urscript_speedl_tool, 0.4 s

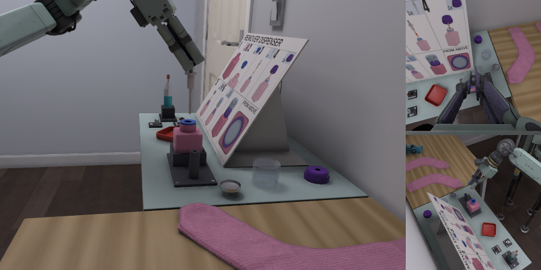R -20 64 671, 58 81 -3, -5 0 -100, 7. Camera 293, 1 31 95, 100 -4 0

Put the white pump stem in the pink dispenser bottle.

speedl(in_tool([-0.018, -0.027, 0.012, 0.05, 0.00, -0.05]), a=5)
rq_move(255)
